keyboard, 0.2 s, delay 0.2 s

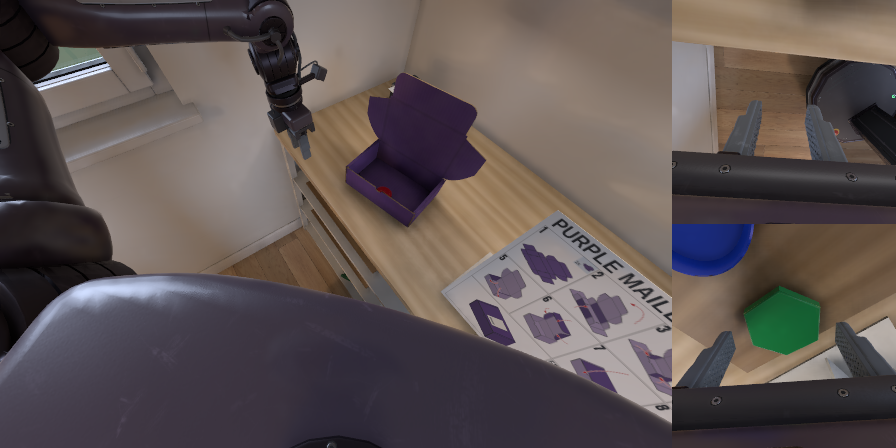R 676 590 6, -25 97 1, -4 0 -100, 93. L -87 438 443, 10 99 -3, 57 -8 -82, 40. Base. Camera 631, 0 88 47, 100 0 0

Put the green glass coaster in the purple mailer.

R> f2 x28
